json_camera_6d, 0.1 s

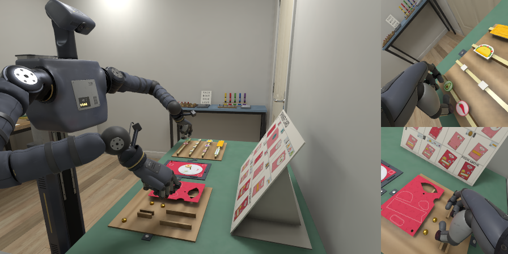R -88 196 672, -3 82 57, 99 10 -9, 17, tips 17 25 106, 17 70 107, 7 44 75, -10 40 66, -21 39 60. L -20 69 1300, 2 97 24, -44 23 -87, 17, tips 17 -24 107, 17 -69 108, 6 -43 74, -10 -40 66, -22 -39 59. Camera 412, -2 -97 -24
{"right": {"position": [-0.088, 0.196, 0.672], "rotation": [0.130, -0.562, 0.817, 0.991, 0.102, -0.087], "gripper": 0.017, "thumb": [0.017, 0.025, 0.106], "index": [0.017, 0.070, 0.107], "middle": [0.007, 0.044, 0.075], "ring": [-0.010, 0.040, 0.066], "little": [-0.021, 0.039, 0.060]}, "left": {"position": [-0.020, 0.069, 1.300], "rotation": [0.896, 0.091, -0.435, -0.444, 0.226, -0.867], "gripper": 0.017, "thumb": [0.017, -0.024, 0.107], "index": [0.017, -0.069, 0.108], "middle": [0.006, -0.043, 0.074], "ring": [-0.010, -0.040, 0.066], "little": [-0.022, -0.039, 0.059]}}

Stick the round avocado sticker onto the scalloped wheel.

{"right": {"position": [-0.088, 0.196, 0.672], "rotation": [0.130, -0.562, 0.817, 0.991, 0.102, -0.087], "gripper": 0.017, "thumb": [0.018, 0.024, 0.106], "index": [0.017, 0.069, 0.107], "middle": [0.007, 0.044, 0.075], "ring": [-0.010, 0.040, 0.066], "little": [-0.021, 0.039, 0.060]}, "left": {"position": [-0.020, 0.070, 1.301], "rotation": [0.896, 0.092, -0.435, -0.444, 0.226, -0.867], "gripper": 0.017, "thumb": [0.017, -0.024, 0.107], "index": [0.016, -0.069, 0.107], "middle": [0.006, -0.043, 0.074], "ring": [-0.010, -0.040, 0.066], "little": [-0.021, -0.039, 0.059]}}
